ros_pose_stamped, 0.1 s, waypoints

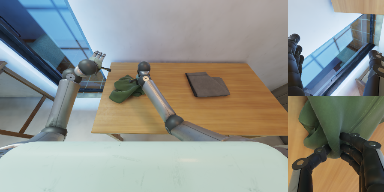R 610 25 67, 23 10 -97, 87 42 25, 15, tips 0 -18 145, 23 15 147, 0 16 147, -23 15 147. L 663 319 232, 79 22 -57, -61 38 -70, 126, tips 0 76 145, 23 -74 147, 0 -74 147, -23 -74 147. Base. Head 0 58. Camera 124 2 683, 53 0 -85, 0 -100 0
right_pose: {position: {x: 0.6104, y: 0.0249, z: 0.0667}, orientation: {x: 0.526, y: 0.841, z: 0.106, w: 0.072}}
right_gripper: {position: 0.0154}
right_thumb: {thumb_x: 0.0000, thumb_y: -0.0176, thumb_z: 0.1452}
right_index: {index_x: 0.0230, index_y: 0.0151, index_z: 0.1468}
right_middle: {middle_x: 0.0000, middle_y: 0.0155, middle_z: 0.1469}
right_ring: {ring_x: -0.0230, ring_y: 0.0152, ring_z: 0.1468}
left_pose: {position: {x: 0.6633, y: 0.3194, z: 0.2323}, orientation: {x: -0.530, y: 0.710, z: -0.167, w: 0.433}}
left_gripper: {position: 0.1261}
left_thumb: {thumb_x: 0.0000, thumb_y: 0.0758, thumb_z: 0.1449}
left_index: {index_x: 0.0230, index_y: -0.0741, index_z: 0.1465}
left_middle: {middle_x: 0.0000, middle_y: -0.0741, middle_z: 0.1465}
left_ring: {ring_x: -0.0230, ring_y: -0.0741, ring_z: 0.1465}
base: {forward: 0.0000, left: 0.0000, turn_left: 0.000}
head: {pan: 0.000, tilt: 1.013}

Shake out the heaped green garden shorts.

right_pose: {position: {x: 0.6104, y: 0.0240, z: 0.0663}, orientation: {x: 0.526, y: 0.841, z: 0.106, w: 0.072}}
right_gripper: {position: 0.0046}
right_thumb: {thumb_x: 0.0000, thumb_y: -0.0115, thumb_z: 0.1452}
right_index: {index_x: 0.0230, index_y: 0.0101, index_z: 0.1468}
right_middle: {middle_x: 0.0000, middle_y: 0.0095, middle_z: 0.1469}
right_ring: {ring_x: -0.0230, ring_y: 0.0092, ring_z: 0.1468}
left_pose: {position: {x: 0.6633, y: 0.3190, z: 0.2325}, orientation: {x: -0.537, y: 0.707, z: -0.168, w: 0.430}}
base: {forward: 0.0002, left: 0.0000, turn_left: 0.000}
head: {pan: -0.018, tilt: 1.010}
